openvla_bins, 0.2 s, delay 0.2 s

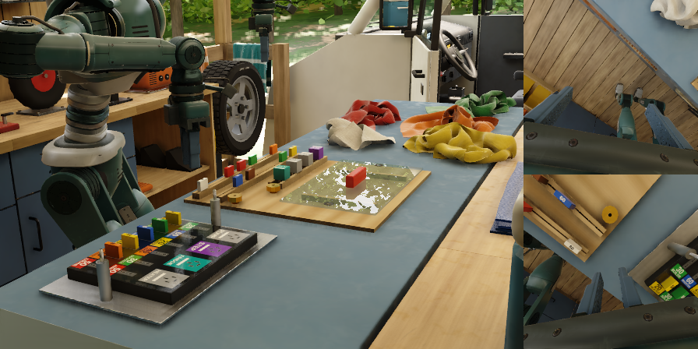R -140 -29 1261, 3 96 28, 45 24 -86, 25. L 10 -354 1894, 3 96 29, -3 29 -96, 110. Base. Camera 435, -3 -96 -29

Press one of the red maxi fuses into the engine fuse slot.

140 122 161 126 101 119 57 128 128 128 128 128 128 255 128 128 128
